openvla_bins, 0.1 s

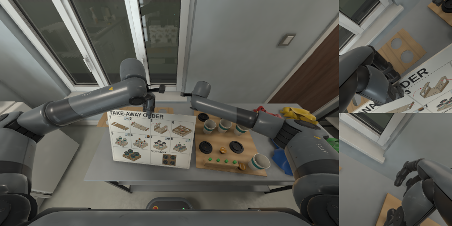R 155 -58 746, 0 66 75, 18 -74 65, 28, tips 18 16 107, 27 77 109, 6 44 75, -13 40 67. L -90 5 524, -4 88 48, -9 47 -88, 0, tips 16 -36 124, 24 -53 125, 6 -53 125, -13 -54 122. Base. Head 0 49. Camera 654, 0 -66 -75

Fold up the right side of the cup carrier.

128 128 128 128 128 128 74 128 128 128 128 128 128 128 128 128 128 128 128 128 128 128 128 128 128 0 129 122 125 128 131 127 128 130 127 128 129 127 128 128 128 128 128
